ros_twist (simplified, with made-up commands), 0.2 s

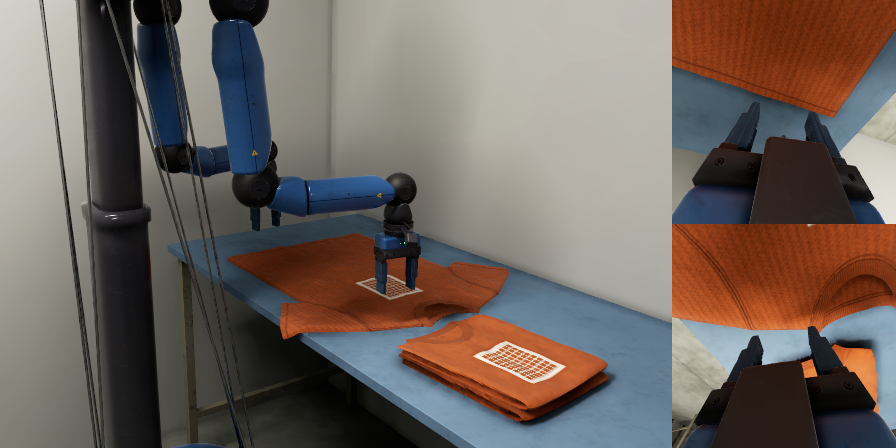R 406 -327 897, 0 0 -100, 99 -17 0, 66. L 414 298 897, 0 0 -100, -99 -17 0, 66. Base. Camera -548 -1452 1435, 55 79 -26, 82 -57 1

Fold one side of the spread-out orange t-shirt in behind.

right_twist: {linear: {x: 0.003, y: -0.019, z: -0.081}, angular: {x: 0.01, y: 0.01, z: 0.46}}
right_gripper: {position: 0.066}
left_twist: {linear: {x: -0.036, y: 0.007, z: -0.080}, angular: {x: 0.00, y: 0.00, z: -0.47}}
left_gripper: {position: 0.066}
cmd_vel: {linear: {x: 0.000, y: 0.000}, angular: {z: 0.00}}
